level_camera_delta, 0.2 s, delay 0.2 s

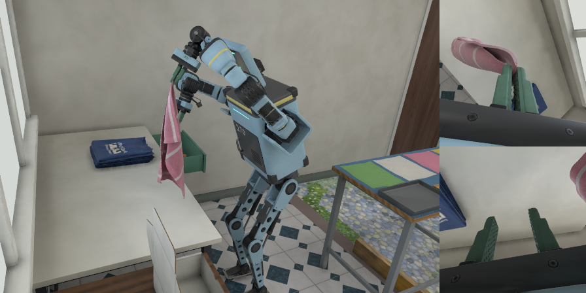R -194 642 1732, -35 90 -27, 56 -3 -83, 42. L -169 357 1452, -48 85 -21, -86 -41 31, 5. Base. Camera 1769, 2 40 91, 100 -6 0

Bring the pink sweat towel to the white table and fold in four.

R494522478492495514500 L496500499516471507502 B500500500
